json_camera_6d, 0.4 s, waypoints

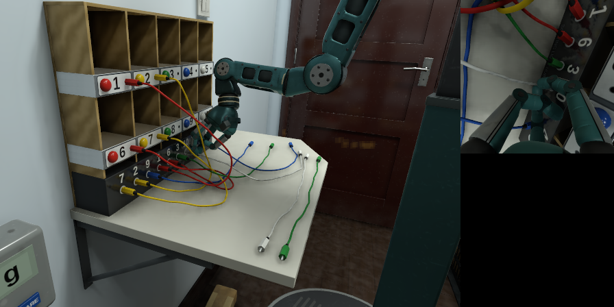R -91 -2 881, -59 78 19, -73 -62 28, 15, tips 0 30 106, 8 5 148, -7 4 148. Base. Camera 353, 4 -94 -35
{"arm": {"position": [-0.091, -0.002, 0.881], "rotation": [-0.332, -0.028, -0.943, -0.733, -0.621, 0.276], "gripper": 0.015, "thumb": [0.000, 0.030, 0.106], "index": [0.008, 0.005, 0.148], "middle": [-0.007, 0.004, 0.148]}, "base": [0.000, 0.000, 0.000]}

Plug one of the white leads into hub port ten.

{"arm": {"position": [-0.091, -0.001, 0.882], "rotation": [-0.329, -0.026, -0.944, -0.708, -0.654, 0.265], "gripper": 0.022, "thumb": [0.000, 0.030, 0.106], "index": [-0.011, -0.007, 0.133], "middle": [0.012, -0.008, 0.133]}, "base": [0.000, 0.000, 0.000]}
